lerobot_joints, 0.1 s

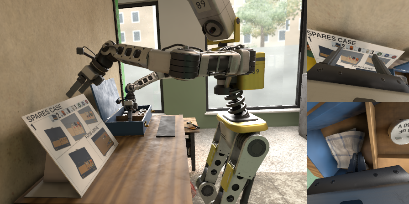R joints 78 48 -98 74 -72 59 -154, 523 -244 43, 6 39 -92, -13 -91 -39, 3. L joints 91 38 -79 79 62 -61 37, 676 197 303, 74 -11 -67, -15 -99 0, 90. Torso joints 443. Base. Camera 408 1010 403, -3 -98 -19, -100 4 -6
{"right_j1.pos": 77.5, "right_j2.pos": 47.9, "right_j3.pos": -97.6, "right_j4.pos": 73.6, "right_j5.pos": -71.8, "right_j6.pos": 59.4, "right_j7.pos": -153.8, "right_grip.pos": 3, "left_j1.pos": 91.3, "left_j2.pos": 38.0, "left_j3.pos": -79.3, "left_j4.pos": 79.0, "left_j5.pos": 61.8, "left_j6.pos": -61.1, "left_j7.pos": 36.9, "left_grip.pos": 81, "t1.pos": 442.9, "forward.pos": 0.0, "left.pos": 0.0, "turn_left.pos": 0.0}

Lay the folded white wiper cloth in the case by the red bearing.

{"right_j1.pos": 76.2, "right_j2.pos": 48.1, "right_j3.pos": -97.1, "right_j4.pos": 72.9, "right_j5.pos": -71.1, "right_j6.pos": 58.5, "right_j7.pos": -155.6, "right_grip.pos": 15, "left_j1.pos": 91.3, "left_j2.pos": 38.0, "left_j3.pos": -79.3, "left_j4.pos": 79.0, "left_j5.pos": 61.8, "left_j6.pos": -61.1, "left_j7.pos": 36.9, "left_grip.pos": 81, "t1.pos": 442.9, "forward.pos": 0.0, "left.pos": 0.0, "turn_left.pos": 0.0}
